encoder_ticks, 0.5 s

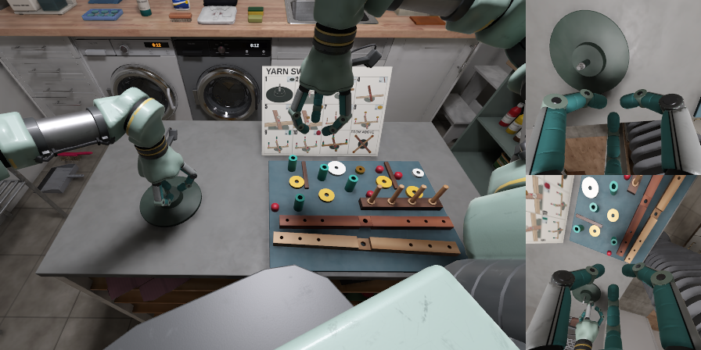R joints 113 57 -96 116 -113 119 50, 419 -289 310, 0 0 -100, -85 52 0, 30, tips 0 -23 147, 20 12 146, -20 12 146. L joints 90 13 -104 83 -115 91 -47, 529 23 112, 0 0 -100, 0 -100 0, 22, tips 0 19 133, 16 -9 132, -16 -9 132. Torso joints 447. Base. Head -24 50. Camera 97 -33 628, 59 -26 -77, -40 -92 0
3337,2699,955,3365,757,3403,2615,30,0,-23,147,20,12,146,-20,12,146,3074,2191,866,2989,738,3083,1513,22,0,19,133,16,-9,132,-16,-9,132,447,0,0,2048,1779,2616

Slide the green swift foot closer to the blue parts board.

3337,2700,955,3366,757,3403,2616,30,0,-23,147,20,12,146,-20,12,146,3059,2158,857,2776,783,3074,1349,22,0,19,133,17,-9,132,-17,-9,132,447,0,0,2048,1779,2616
